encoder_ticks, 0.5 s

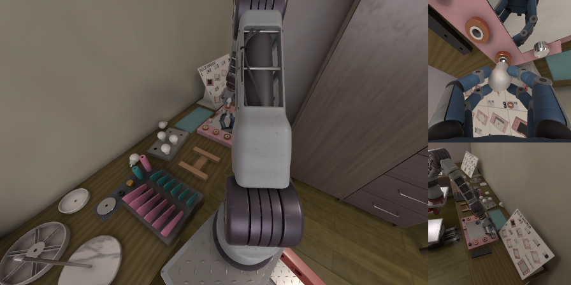R joints 48 46 91 24 8 -138, 834 -552 93, 43 -39 -82, 42 89 -20, 26, tips 18 -21 146, 18 21 146, -18 20 146, -18 -21 146. Torso joints 318. Base. Camera 296 133 571, 49 -50 -72, -71 -70 0
2590,2568,3089,2320,2142,476,26,18,-21,146,18,21,146,-18,20,146,-18,-21,146,318,0,0,2048

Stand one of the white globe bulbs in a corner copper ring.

2590,2574,3089,2339,2137,457,26,19,-22,146,18,20,146,-18,21,146,-18,-23,146,318,0,0,2048
